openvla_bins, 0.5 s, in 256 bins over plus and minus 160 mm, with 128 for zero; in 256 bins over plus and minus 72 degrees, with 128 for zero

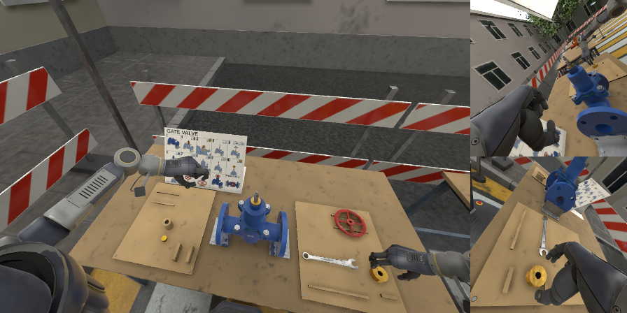R 531 398 626, 0 71 70, -87 -35 35, 66, tips 15 6 124, 23 87 125, 7 87 125, -10 41 66, -21 39 60. L -124 93 642, 44 57 69, -87 45 19, 13, tips 18 -27 107, 17 -67 107, 6 -43 74, -10 -40 66, -22 -39 59. Base. Camera 1515, 0 -71 -70

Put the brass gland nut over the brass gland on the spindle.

127 128 129 128 128 128 175 128 128 128 128 128 128 128 128 128 128 128 128 128 128 128 128 128 128 128 128 128 36 128 128 128 128 128 128 128 128 128 128 128 128 128 128 128 128 128 128
